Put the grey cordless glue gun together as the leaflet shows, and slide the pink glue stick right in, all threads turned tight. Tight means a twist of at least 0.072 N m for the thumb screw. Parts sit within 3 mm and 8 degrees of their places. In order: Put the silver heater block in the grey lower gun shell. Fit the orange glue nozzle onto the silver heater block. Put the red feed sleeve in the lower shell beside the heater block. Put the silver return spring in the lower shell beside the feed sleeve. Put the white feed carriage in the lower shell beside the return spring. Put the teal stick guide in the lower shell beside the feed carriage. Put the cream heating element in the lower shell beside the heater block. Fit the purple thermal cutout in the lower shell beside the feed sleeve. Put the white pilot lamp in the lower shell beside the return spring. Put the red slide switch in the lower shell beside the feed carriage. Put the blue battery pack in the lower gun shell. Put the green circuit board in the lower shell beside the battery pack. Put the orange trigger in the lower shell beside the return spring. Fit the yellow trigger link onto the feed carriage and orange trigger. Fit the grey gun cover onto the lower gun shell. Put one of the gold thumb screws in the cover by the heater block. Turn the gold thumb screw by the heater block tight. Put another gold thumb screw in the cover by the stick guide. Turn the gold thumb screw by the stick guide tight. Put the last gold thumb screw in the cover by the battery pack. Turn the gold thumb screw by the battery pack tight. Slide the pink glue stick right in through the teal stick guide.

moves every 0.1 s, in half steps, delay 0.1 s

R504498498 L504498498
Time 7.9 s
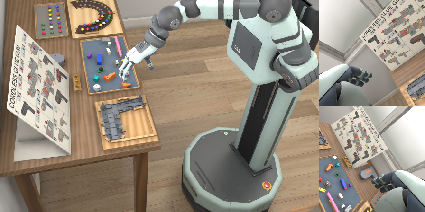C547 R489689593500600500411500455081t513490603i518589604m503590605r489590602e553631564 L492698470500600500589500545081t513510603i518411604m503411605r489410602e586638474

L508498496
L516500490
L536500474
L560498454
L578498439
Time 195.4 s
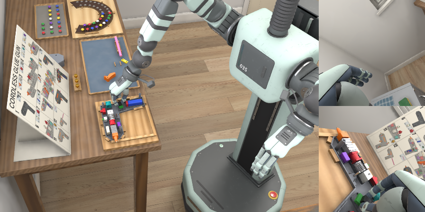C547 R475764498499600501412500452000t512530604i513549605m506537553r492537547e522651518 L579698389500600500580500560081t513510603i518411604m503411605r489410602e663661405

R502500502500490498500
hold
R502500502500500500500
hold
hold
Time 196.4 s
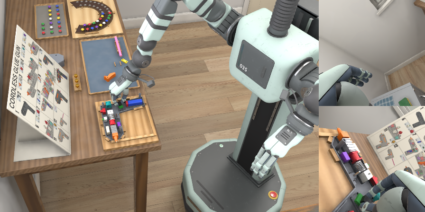C547 R475764498499600501411499455000t512530604i513549605m506537553r492537547e522651519 L579698390500600500580500560081t513510603i518411604m503411605r489410602e663661405

R502502500496534502500
R502502500496534502500
R502502500498532502500
R500500502498524502500
R500500502498514502500
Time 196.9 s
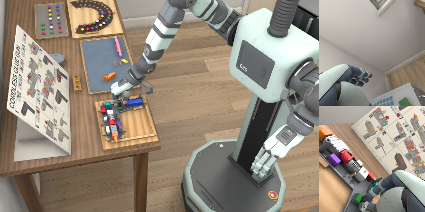C547 R475764498497600499401497483001t513530604i513549605m506537553r492537547e527653510 L579698389500600500580500560081t513510603i518411604m503411605r489410602e663661405

R500500502
R502500502500502500500
hold
hold
R500500502500496502500
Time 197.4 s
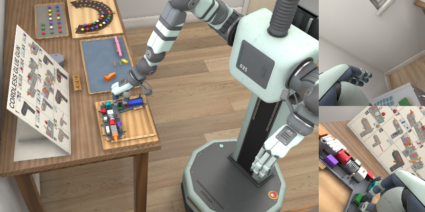C547 R475764498497600499401496488001t513530604i513549605m506537553r492537547e528653508 L579698389500600500580500560081t513510603i518411604m503411605r489410602e663661405

R500500502498492504500
R500500504498488504500
R502498504498488504500
R502500504500492502500
hold
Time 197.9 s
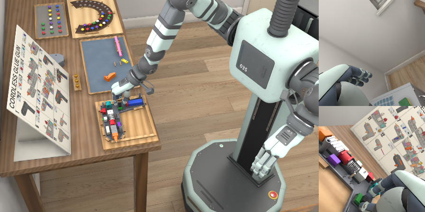C547 R475764498494600497402493480001t513530604i513549605m506537553r492537547e526653510 L579698389500600500580500560081t513510603i518411604m503411605r489410602e663661405

R500504502
R500504502
R500504502
R500502502
hold
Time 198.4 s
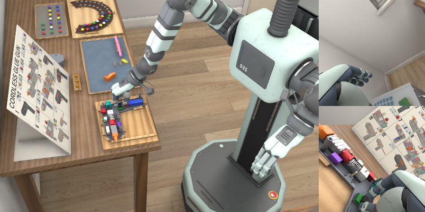C547 R475766498494600498402494479001t513530604i513549605m506537553r492537547e526654509 L579699389500600500580500560081t513510603i518411604m503411605r489410602e663661405

hold
R502502502
R502504502
R502506502
R500506502
hold
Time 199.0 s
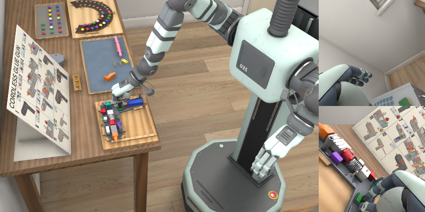C547 R475766498494600498402493479001t513530604i513549605m506537553r492537547e525655509 L580698389500600500580500560081t513510603i518411604m503411605r489410602e663661405

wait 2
R502502502
Rt502513496i502487495
Rt501504499i501495499
Rt500499500i500501500
hold
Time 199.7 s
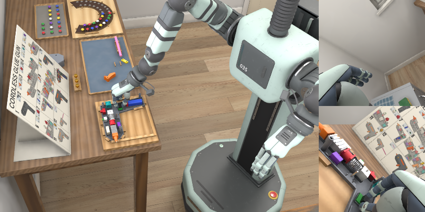C547 R475766498494600498402493479002t513529605i513550606m506537553r492537547e525655509 L580699389500600500580500560081t513510603i518411604m503411605r489410602e663661405

R500502504t500499500
Rt500499500i500500499
Rt500497500i499503500
Rt500495500i499505500
Rt500495500
R502500502t500495500i500501500
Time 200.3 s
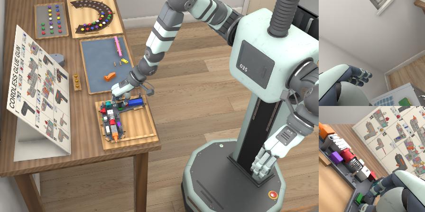C547 R475766498494600498402493479006t513527604i513554605m506537553r492537547e525655509 L579699389500600500580500560081t513510603i518411604m503411605r489410602e663661405

Rt500494500
R504492502
R504480504t500494501
R502462506t500494501
R498448514498506500500t500494501i500501500m500500502r500499502
R490456540498518498500t500498501m500499504r500499504
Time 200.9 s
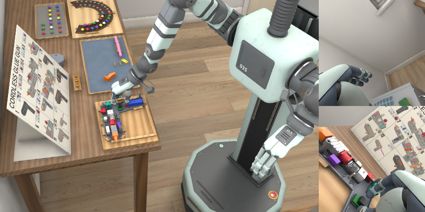C547 R475763499494600498402494479012t513522604i513555605m506537553r492537547e527651511 L579699389500600500580500560081t513510603i518411604m503411605r489410602e663661405

R482476568500532496500t500501500i500501500r500499504
R473492590500544496500t500503500m500500506r500499505e494496516
R471496602500550494500r500499504e488502516
R471498608500554494500m500500504r500499504e480504522
R471498608500554496500
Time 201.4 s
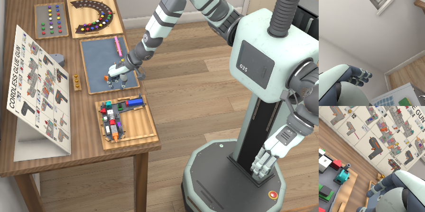C547 R471757516497600498400497509012t513522605i513556606m506537560r492535553e528647517 L579699389500600500580500560081t513510603i518411604m503411605r489410602e663661405

R473500604502550496500m500500502
R475500594502546496500
R484500568502532496500
R492500540502518498500
R498498518502508500500
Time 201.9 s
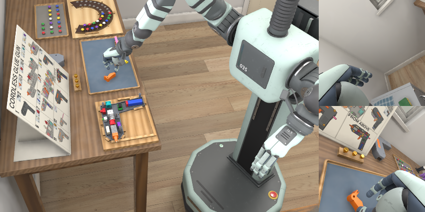C547 R464757540501600499413501549012t513522605i513556606m506536562r492534555e522649524 L579698390500600500580500560081t513510603i518411604m503411605r489410602e663661405

hold
R502498500500500500500
hold
R500500500
R496504500
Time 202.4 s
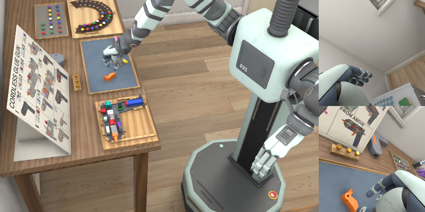C547 R464756542501600500414501552012t513522605i513556606m506537562r492534555e522649524 L579698389500600500580500560081t513510603i518411604m503411605r489410602e663661405

R492512500500498500500
R488526500
R488540498498498500500
R494546500498498500500
R500546502
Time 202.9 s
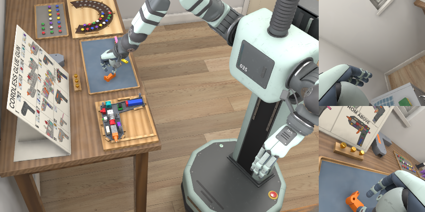C547 R461763541501600500414501551012t513522605i513556606m506537562r492534555e518653524 L579698389500600500580500560081t513510603i518411604m503411605r489410602e663661405

R502532502
R502518500
R502506500
hold
hold
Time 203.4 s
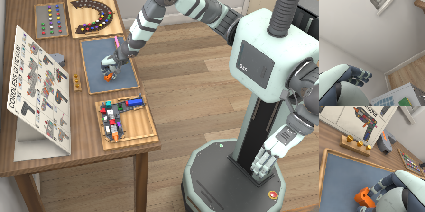C547 R461769541501600500414501550012t513522605i513556606m506537562r492534555e514659522 L579698389500600500580500560081t513510603i518411604m503411605r489410602e663661405

Rt500504500i500496500
Rt500506500i500494500
hold
Rt500505500i501494500
Rt500502500
Rt500507498i501492498m500500499r500500499
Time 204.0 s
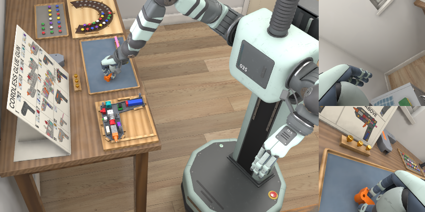C547 R461769541501600500414501550004t513527605i513551606m506537562r492534555e514659522 L579698389500600500580500560081t513510603i518411604m503411605r489410602e663661405

Rt501513495i502487494m500500497r500500497
Rt502518493i503483492
Ri503484493m500500497
Rt502518494i503484494m500500497r500500498
Rr500500498
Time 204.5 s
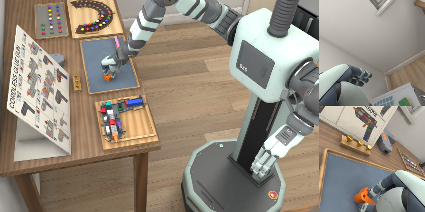C547 R461769541501600500414501550002t513528604i513549605m506537559r492534553e514659522 L579698389500600500580500560081t513510603i518411604m503411605r489410602e663661405

Ri503483493m500500497r500500498
hold
R500494502m500500497r500500498
R500486502
R502466502t506516494i498482492m500500498r500501498
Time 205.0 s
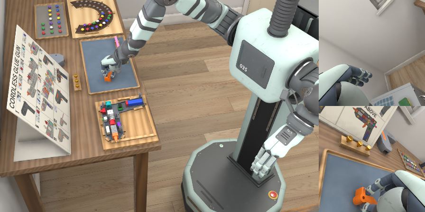C547 R461768541501600500414501550000t510530604i519549606m506537555r492534550e514658523 L579698389500600500580500560081t513510603i518411604m503411605r489410602e663661405

R502444500
R506440486500506500500t508516494m500501499r500501498
R512456462500518500500i503483493
R518476432500528500500
R525490406500538500500
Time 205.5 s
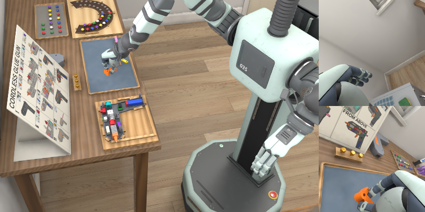C547 R463757536501600499418501557002t516529605i514549606m506538553r492535547e521651521 L580698390500600500580500560081t513510603i518411604m503411605r489410602e663661405

R529498390500544500500t501517494r500501500
R531500388500548500500
R531500390500548500500
R531500392500546498500
R531504394500546498500
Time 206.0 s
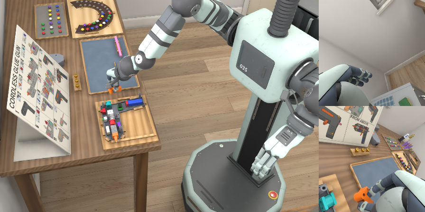C547 R470756508500600500447500585002t516529605i515549606m506538553r492536547e529656504 L579699389500600500580500560081t513510603i518411604m503411605r489410602e663661405

R529508398500544498500
R525510416500536500500
R516506448500524500500
R510502476498512500500
hold
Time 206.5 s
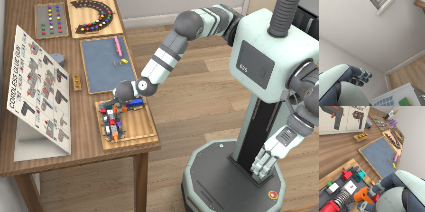C547 R475758486500600500475500597002t516529605i515549606m506538553r492536547e531669492 L579699389500600500580500560081t513510603i518411604m503411605r489410602e663661405

hold
hold
R500500502
R500500502502500498500
R500500502506500496500
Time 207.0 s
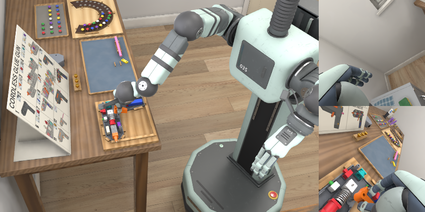C547 R475758486500600499476501597002t516529605i515549606m506538553r492536547e531669492 L579698389500600500580500560081t513510603i518411604m503411605r489410602e663661406

R502502502508500496500
R502504502510498496500
R502506502508498496500
R502508504
R502506504
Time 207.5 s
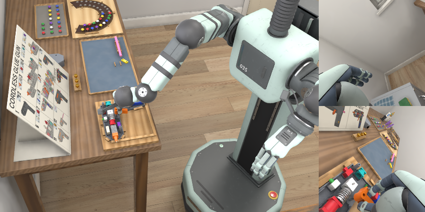C547 R476759486504600507475495597002t516529605i515549606m506538553r492536547e533674488 L580699389500600500580500560081t513510603i518411604m503411605r489410602e663661405

hold
hold
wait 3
R500500504
R500504504
R500512504
